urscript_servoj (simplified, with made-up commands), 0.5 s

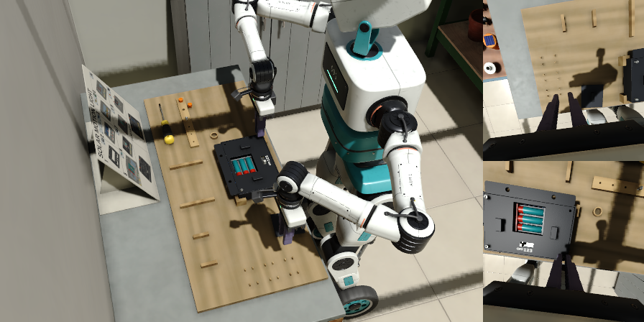R joints 95 29 -98 121 -89 83 87, 340 -80 944, 0 -1 -100, 8 -100 1, 8. L joints 87 78 -82 120 -88 95 47, 368 354 984, 0 0 -100, 7 -100 0, 23. Torso joints 393. Base. Camera 665 1165 2312, -13 -63 -76, -98 20 0
right: servoj([1.6638, 0.5146, -1.7161, 2.1188, -1.5488, 1.4513, 1.5188])
right: rq_move(239)
left: servoj([1.5262, 1.3627, -1.4317, 2.0997, -1.5290, 1.6564, 0.8132])
left: rq_move(209)
set_torso([0.393])
set_base([0.000, 0.000, 0.0000])

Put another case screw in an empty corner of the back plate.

right: servoj([1.6431, 0.5130, -1.7331, 2.1176, -1.5792, 1.4360, 1.5222])
right: rq_move(241)
set_base([0.000, 0.000, -0.0002])
